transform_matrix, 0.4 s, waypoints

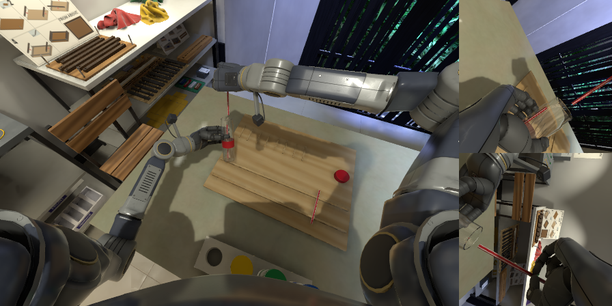R 617 9 298, 82 0 -57, 1 100 1, 0, tips 18 37 106, 20 53 108, 7 45 63, -10 43 56, -22 42 51. L 526 13 147, 4 -100 -1, -87 -4 50, 41, tips 15 -18 124, 20 -74 125, 4 -74 126, -13 -74 121, -28 -69 109. Base. Head 0 57. Camera 104 0 670, 54 0 -84, 0 -100 0
right matrix: -0.566 0.007 0.824 0.617 0.011 1.000 -0.001 0.009 -0.824 0.008 -0.566 0.298; gripper: 0.000; thumb: 0.018 0.037 0.106; index: 0.020 0.053 0.108; middle: 0.007 0.045 0.063; ring: -0.010 0.043 0.056; little: -0.022 0.042 0.051
left matrix: 0.500 -0.865 0.044 0.526 0.009 -0.045 -0.999 0.013 0.866 0.499 -0.014 0.147; gripper: 0.041; thumb: 0.015 -0.018 0.124; index: 0.020 -0.074 0.125; middle: 0.004 -0.074 0.126; ring: -0.013 -0.074 0.121; little: -0.028 -0.069 0.109
base: 0.000 0.000 0.000
head: 0.000 0.999

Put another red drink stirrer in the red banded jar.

right matrix: -0.567 0.006 0.824 0.599 0.011 1.000 0.000 0.012 -0.824 0.009 -0.567 0.262; thumb: 0.019 0.043 0.103; index: 0.020 0.047 0.104; ring: -0.011 0.042 0.057; little: -0.022 0.042 0.052
left matrix: 0.499 -0.865 0.043 0.526 0.009 -0.045 -0.999 0.013 0.866 0.499 -0.015 0.147; gripper: 0.026; thumb: 0.016 -0.057 0.110; index: 0.021 -0.053 0.120; middle: 0.004 -0.061 0.121; ring: -0.012 -0.070 0.121; little: -0.027 -0.068 0.109
head: -0.001 0.997
